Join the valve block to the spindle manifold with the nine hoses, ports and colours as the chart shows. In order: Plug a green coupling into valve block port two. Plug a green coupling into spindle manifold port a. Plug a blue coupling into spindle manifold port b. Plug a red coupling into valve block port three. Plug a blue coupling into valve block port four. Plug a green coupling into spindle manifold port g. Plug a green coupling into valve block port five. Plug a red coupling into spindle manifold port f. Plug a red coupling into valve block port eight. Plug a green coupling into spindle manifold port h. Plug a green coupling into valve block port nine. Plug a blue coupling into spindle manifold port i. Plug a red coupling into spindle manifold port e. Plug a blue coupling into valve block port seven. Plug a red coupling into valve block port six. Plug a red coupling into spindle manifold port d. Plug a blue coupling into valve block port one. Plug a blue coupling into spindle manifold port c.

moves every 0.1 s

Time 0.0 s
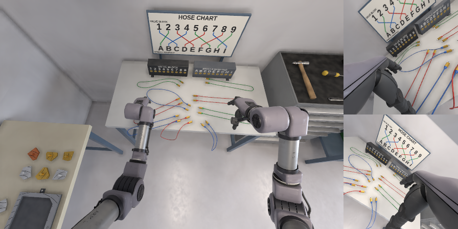C566 R569648316500600500506500600096t515488623i526605624m505606625r484606622l460602603e594642227 L463697345500600500494500400096t515512623i526395624m505394625r484394622l460398603e463647241 E504565

hold
Lm500502500
Lm500519499r501511501l500502501
Lm500544485r504542494l505524507
Lm500556462r505563467l511553495
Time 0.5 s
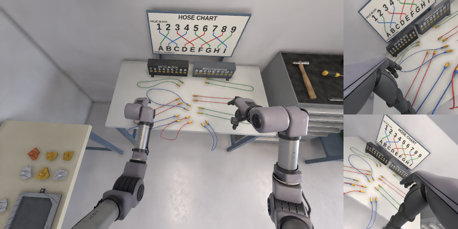C566 R569648316500600500506500600096t515488623i526605624m505606625r484606622l460602603e594642227 L463697345500600500494500400086t515512623i526395624m505427618r486422621l463412609e463647241 E504565

Li500501500m500542456r504552447l512561467
Lm500519468r501524456l507540453
Lr500504478l502511465
Li500499500m500501494r500501493l499498484
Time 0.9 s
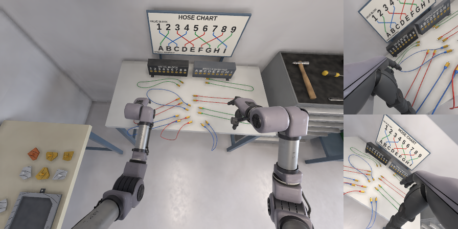C566 R569648316500600500506500600096t515488623i526605624m505606625r484606622l460602603e594642227 L463697345500600500494500400071t515512623i526396625m505457579r489460571l473463564e463647241 E504565

Lm500500495r500500495l500499494
hold
R497500500500501502500
R493500500501501506500 Ll500500499
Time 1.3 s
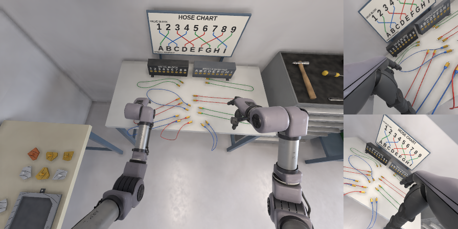C566 R568648316498600500507500600096t515488623i526605624m505606625r484606622l460602603e594642227 L463697345500600500494500400071t515512623i526395625m505457574r489460566l473463560e463647241 E504565

R488501499501502510500
R483501498501504514500
R478500498501505518500
R475498497500506522500
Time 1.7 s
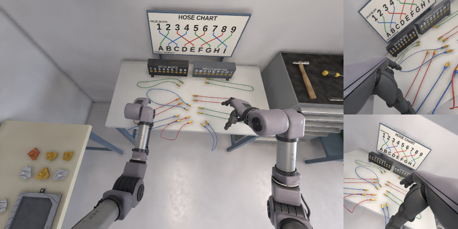C566 R560648315477597503512500599096t515488623i526605624m505606625r484606622l460602603e594643225 L463697345500600500494500400071t515512623i526395625m505457574r489460566l473462560e463647241 E504565

R473495496499508526500
R470492495498509531500
R468489494496511535500
R468484493494512539500
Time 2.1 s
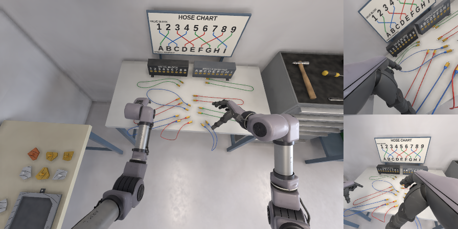C566 R548645313442582504522511597096t515488623i526605624m505606625r484606622l460602603e594644221 L463697345500600500494500400071t515512623i526395625m505457574r489460566l473462560e463647241 E504565

R471479492491513543500
R475475493487515546500
R482471494483516549500
R489467496479516553500
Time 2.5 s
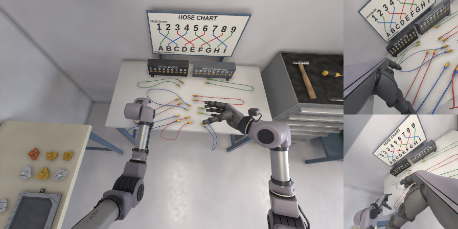C566 R535630311404523512523549584096t515488623i526605624m505606625r484606622l460602603e593646215 L463697345500600500494500400071t515512623i526395625m505457574r489460566l473462559e463647241 E504565

R498466498476516555500
R508466500473516557500
R518465503470516562500
R530463505470515567500
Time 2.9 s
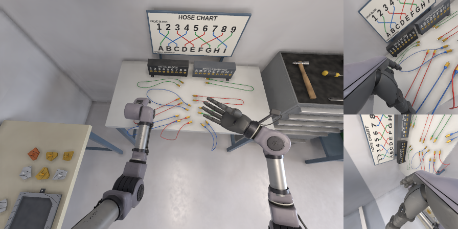C566 R538615312414463534489580559096t515488623i526605624m505606625r484606622l460602603e593647207 L463697345500600500494500400071t515512623i526395625m505457574r489460566l473462559e463647241 E504565

R541463506471515571500
R552467504473516574500
R560476502476516573500
R561489499478515569500
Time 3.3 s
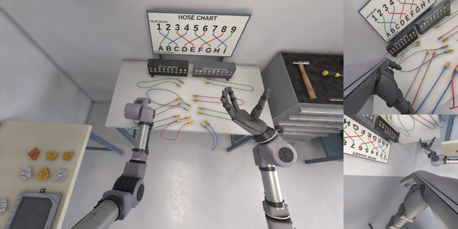C566 R565600315496431572421546540096t515488623i526605624m505606625r484606622l460602603e590649197 L463697345500600500494500400071t515512623i526395625m505457574r489460566l473462559e463647241 E504565

R560502496479514566500
R554515492480513563500
R545526489481512559500
R535534486481511556500
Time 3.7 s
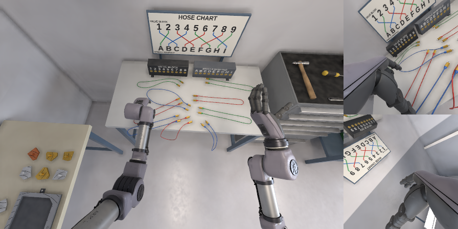C566 R588609313552479583415483549096t515488623i526605624m505606625r484606622l460602603e586649187 L463697345500600500494500400071t515512623i526395625m505457574r489460566l473462559e463647241 E504565

R525541484481510553500
R516544482481510549500
R506545480481508545500
R498543479482507541500
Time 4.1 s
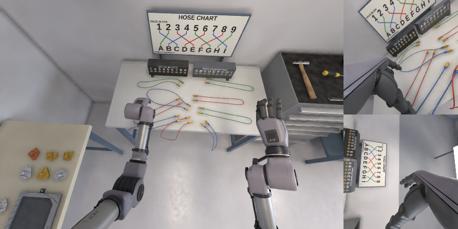C566 R593630305555540574446450568096t515488623i526605624m505606625r484606622l460602603e581649179 L463697345500600500494500400071t515512623i526395625m505457574r489460566l473462559e463647241 E504565

R492540478483506536500
R488535479484505532500
R486530480485504528500
R486525481486503523500
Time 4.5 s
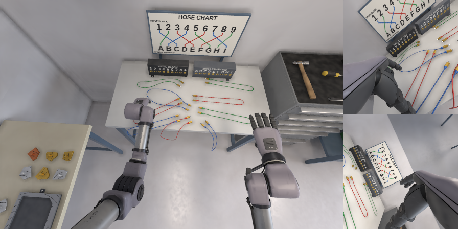C566 R588645296534575557474449582096t515488623i526605624m505606625r484606622l460602603e577649173 L463697345500600500494500400071t515512623i526395625m505457574r489460566l473462559e463647241 E504565

R486520484489502518500
R488515487491501514500
R491510491494501510500
R495505495496501506500
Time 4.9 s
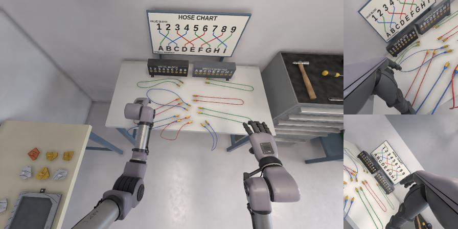C566 R583652290520586548484455588096t515488623i526605624m505606625r484606622l460602603e575648171 L463697345500600500494500400071t515512623i526395625m505457574r489460566l473462559e463647241 E504565

hold
R500500499
hold
R500500500
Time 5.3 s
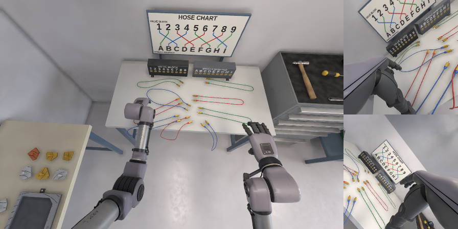C566 R582652290519586547485456588096t515488623i526605624m505606625r484606622l460602603e575648170 L463697345500600500494500400071t515512623i526395625m505457574r489460566l473462559e463647241 E504565

L499500500
L495499498500498500500
L488498495501496499500t500499500i500502500
L474495489502493498500t500496501i499505501
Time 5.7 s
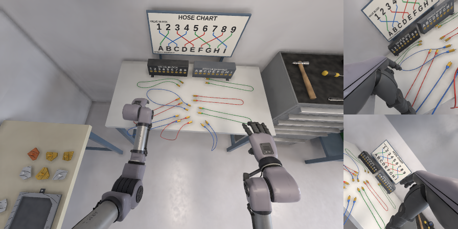C566 R582652290519586547485456588096t515488623i526605624m505606625r484606622l460602603e575648171 L460696344501600501497501400070t515511623i526397625m505457574r489460566l473462559e462648239 E504565

L461492483502489496500t500492501i499507501
L452487478503486495500t500490501i499509501
L448483473504485495500t500489500i499510500
L450478469505485495500t500490497i499511496
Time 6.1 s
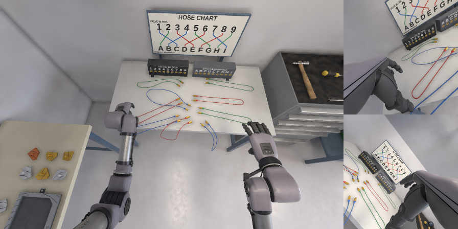C566 R582652290519586547485456588096t515488623i526605624m505606625r484606622l460602603e575648171 L440690334507600507517505402052t515499624i525408626m505457574r489460566l473462559e450653229 E504565

L454473467505486495500t500489491i499511491
L460467465505487494500t500489487i499510487
L466464463505489494500t500490487i499509488
L475464464505492494500t500490492i499509493
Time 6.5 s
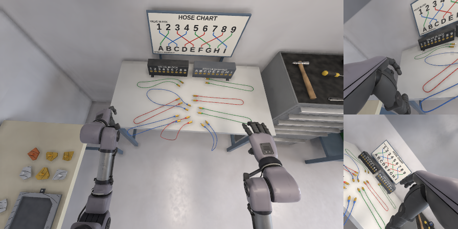C566 R582652290519586547485456588096t515488623i526605624m505606625r484606622l460602603e575648171 L425677320513598516535511407031t515485610i524422611m505457574r489460566l473462559e434655213 E504565

L482466467505494495500t500490497i499510497
L490474476503496496500t500490499i499510499
L495484485502498497500t500495499i499506499
L499492493i500504499
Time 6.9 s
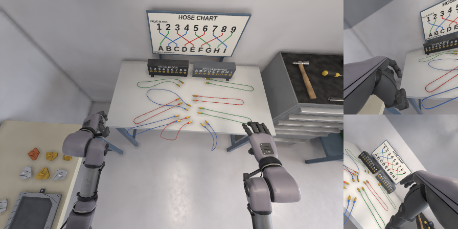C566 R582652290519586547485456588096t515488623i526605624m505606625r484606622l460602603e575648171 L422667311517596522540514409016t515476608i523433610m505457574r489460566l473462559e422653202 E504565

Li500502500
L500500500t500499500
Lt500498500
Li500504499
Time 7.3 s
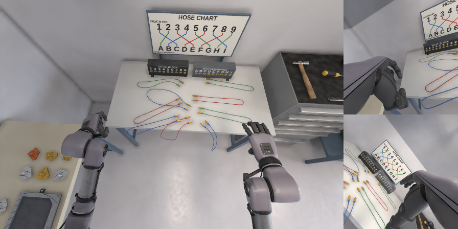C566 R582652290519586547485456588096t515488623i526605624m505606625r484606622l460602603e575648171 L421667311517596522540513409014t516475608i523434610m505457574r489460566l473462559e421653201 E504565

Lt500500501i500501500 B504499496
Lt500499499i500501499 B512497489
Lt500499500i500498500 B523495480
B533493471
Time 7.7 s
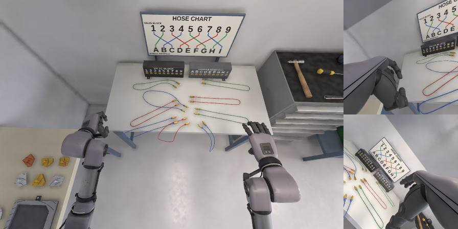C565 R582649291519586547485456588096t515488623i526605624m505606625r484606622l460602603e574645172 L421664312517596522540513409012t516473608i522436609m505457574r489460566l473462559e420650203 E504565

B542490463
B550488455
B556486450
B561484445
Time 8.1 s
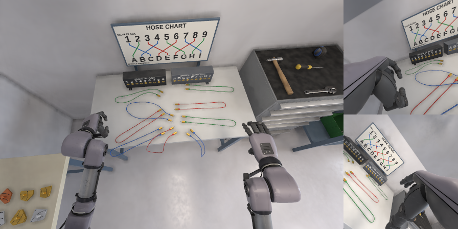C565 R587649297520586546488455589096t515488623i526605624m505606625r484606622l460602603e575646176 L426664322518596521537513408012t516473608i523435609m505457574r489460566l473462559e421650208 E504565

B565483442
B567482439
B569482437
B570482437
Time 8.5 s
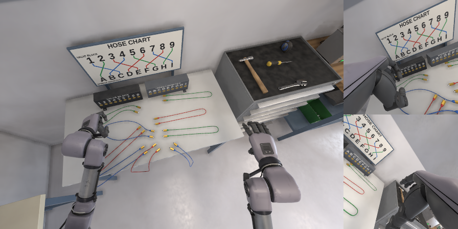C566 R589649294520586546488455589096t515488623i526605624m505606625r484606622l460602603e578645173 L428664319518596521537513408012t516473608i523435609m505457574r489460566l473462559e423650204 E504565

B569482438
B566482441
B561484444
B555486450
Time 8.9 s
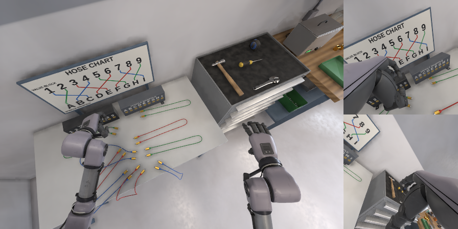C565 R582650293520586547487455588096t515488623i526605624m505606625r484606622l460602603e572646172 L421665317517596521538513409012t516473608i523435609m505457574r489460566l473462559e418651203 E504565

B548488457
B541490463
B531493472
B522495480
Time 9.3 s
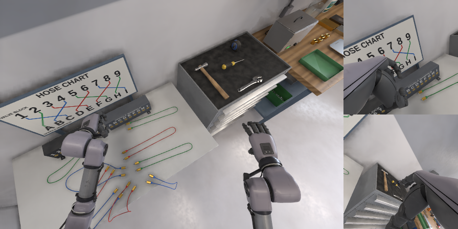C565 R588649291519586547486455588096t515488623i526605624m505606625r484606622l460602603e578645171 L427664315517596521538513409012t516473608i523435609m505457574r489460566l473462559e424650204 E504565

B512498490
hold
hold
hold
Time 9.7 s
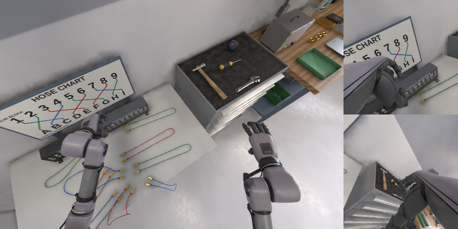C566 R579652290519586546486456588096t515488623i526605624m505606625r484606622l460602603e570648170 L418667312517596521539513409012t516473608i523435609m505457574r489460566l473462559e416653203 E504565

hold
hold
E508500
E529498
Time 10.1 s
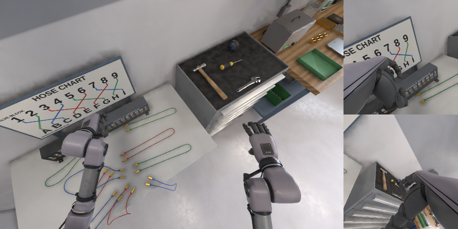C566 R579652289519586546486456589096t515488623i526605624m505606625r484606622l460602603e570648170 L419667312518596521539513409012t516473608i523435609m505457574r489460566l473462559e416653203 E505565

E562496
E597494
E625493
E642492
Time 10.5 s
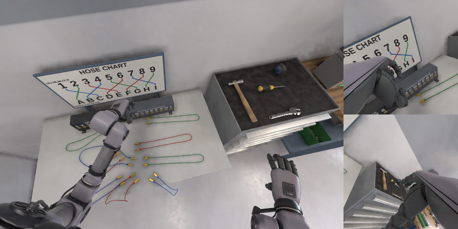C564 R595651263533586538515456588096t515488623i526605624m505606625r484606622l460602603e548648153 L450666337523596515507513401012t516473608i523435609m505457574r489460566l473462559e413652234 E523564

E643492
E630493
E603495
E567497
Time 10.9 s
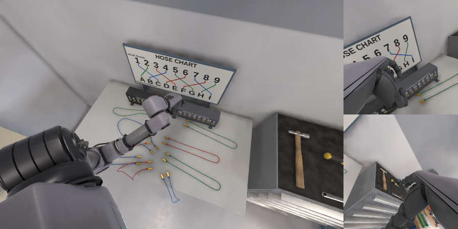C562 R597650206548586515559456567096t515488623i526605624m505606625r484606622l460602603e500647137 L511665344528596500455513412012t516473608i523435609m505457574r489460566l473462559e426651275 E555562

hold
hold
hold
hold
hold
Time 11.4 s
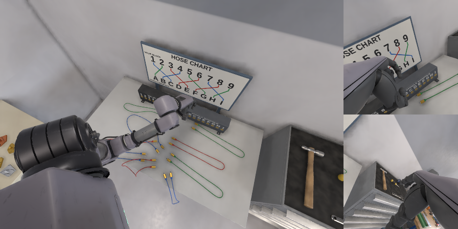C562 R593650195550586509567456560096t515488623i526605624m505606625r484606622l460602603e488647137 L525665342528596497445513418012t516473608i523435609m505457574r489460566l473462559e432651284 E562562

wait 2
R500504500e500504500 L500504500e500504500
R500511500e500511500 L500511500e500511500
R500520500e499518500 L500520500e500519499
R500525500e498521501 L500525500e499522498
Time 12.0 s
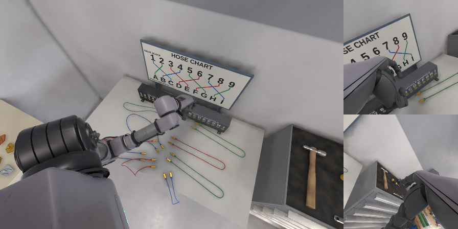C562 R588647193550586508567456559096t515488623i526605624m505606625r484606622l460602603e482643137 L521662341527596497443513419012t516473608i523435609m505457574r489460566l473462559e427647284 E562562

R500527500e497522501 L500527500e499522498
R500524500e499521500 L500524500e499521499
R500520500e500521500 L500521500e500521500
R500516500e502521499 L500517500e500521502
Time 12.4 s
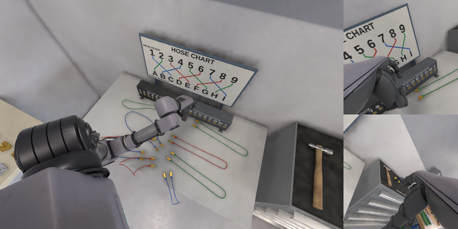C562 R590651195550586509567456559096t515488623i526605624m505606625r484606622l460602603e484646139 L522666343528596497444513418012t516473608i523435609m505457574r489460566l473462559e429650285 E562562

R500510500e504518499 L500510500e501517503
hold
hold
hold
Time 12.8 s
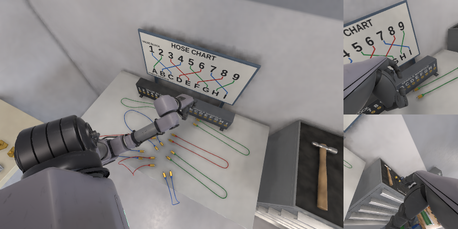C561 R592650192550586508567455559096t515488623i526605624m505606625r484606622l460602603e487647136 L526665340528596497444513419012t516473608i523435609m505457574r489460566l473462559e432651284 E562562

hold
L499501500
L496504502500501501500
L492508504500502501500
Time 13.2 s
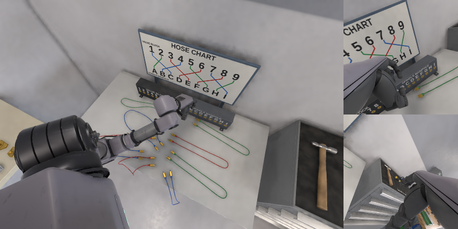C563 R591652192550586508567455559096t515488623i526605624m505606625r484606622l460602603e486649136 L524668341527596496443513419012t516473608i523435609m505457574r489460566l473462559e430653284 E562562

L485516509500503502500
L478522513500505502500
L469531518500507503500
L463536521500508504500
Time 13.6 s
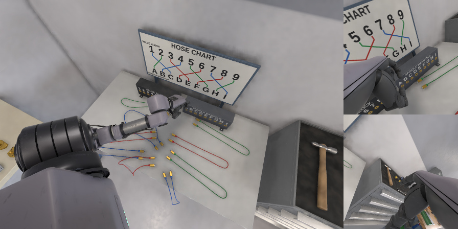C563 R591652192550586509567456559096t515488623i526605624m505606625r484606622l460602603e486648136 L514678346523597495436511424012t516473608i523435609m505457574r489460566l473462559e415645294 E562562

L463538521500508504500
L464537521500508504500
L465536520500508504500
L464536520500508504500
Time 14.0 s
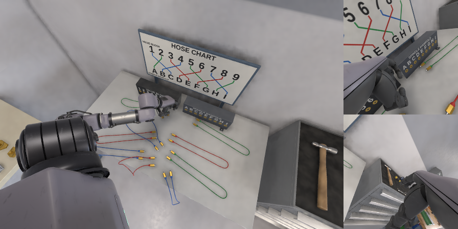C563 R591652192550586509567456559096t515488623i526605624m505606625r484606622l460602603e486648136 L499694355516598492427507432012t516473608i523435609m505457574r489460566l473462559e402633305 E562562

L464536520500508504500
L465536520500508504500
L468534519500508504500
L473532518500507504500
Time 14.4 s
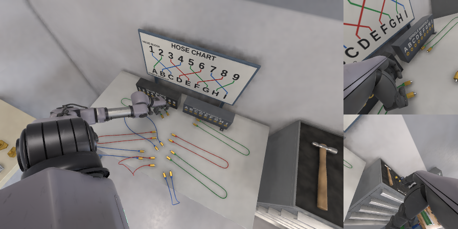C563 R591652192550586508567456559096t515488623i526605624m505606625r484606622l460602603e486649136 L485708363510599490419502441012t516473608i523435609m505457574r489460566l473462559e400628309 E562562

L481529516500505503500
L489526513500503502500
L497521509
L502514505
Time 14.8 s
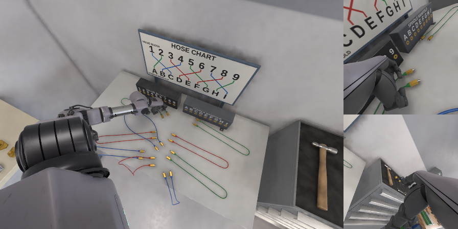C563 R591652192550586508567456559096t515488623i526605624m505606625r484606622l460602603e486649136 L481718368507599490417500444012t516473608i523435609m505457574r489460566l473462559e405631310 E562562

L503509503
L502506502
hold
hold
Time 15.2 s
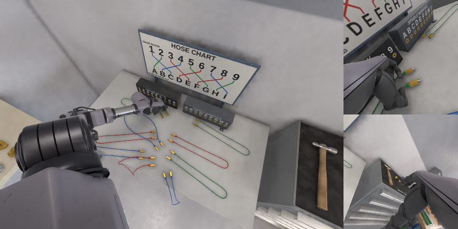C563 R591652192550586508567456559096t515488623i526605624m505606625r484606622l460602603e486649136 L482720368507599490417500444012t516473608i523435609m505457574r489460566l473462559e408634309 E562562

hold
hold
L498503502500503500500
L496506503500505500500
L496509504500506500500
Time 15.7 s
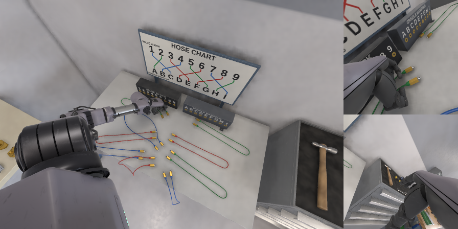C563 R591652192550586508567456559096t515488623i526605624m505606625r484606622l460602603e486649136 L481721369507599490415500447012t516473608i523435609m505457574r489460566l473462559e408633310 E562562

L496512503500506500500
L498511501500505500500
L500508499
L502504497
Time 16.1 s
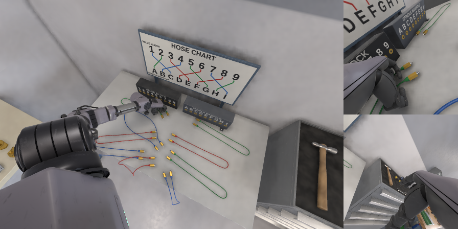C563 R591652192550586508567456559096t515488623i526605624m505606625r484606622l460602603e486649136 L480725369506599490412500453012t516473608i523435609m505457574r489460566l473462559e411634311 E562562

L504502495
L506501494
L506501493
L506502493
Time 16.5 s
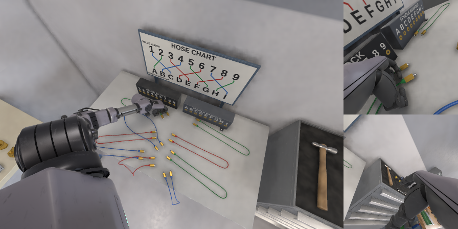C563 R591652192550586508567456559096t515488623i526605624m505606625r484606622l460602603e486649136 L482726367506599489412500453012t516473608i523435609m505457574r489460566l473462559e412636309 E562562

L504503494
L503503497
L502502499
L501502499
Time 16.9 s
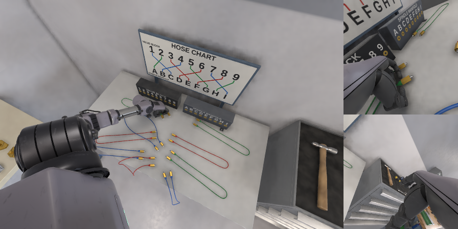C563 R591652192550586508567456559096t515488623i526605624m505606625r484606622l460602603e486649136 L483727366506599490412500453012t515473608i523435609m505457574r489460566l473462559e413637308 E562562

hold
L500502499t500499501
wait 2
L501501499
L501499499
L501500499
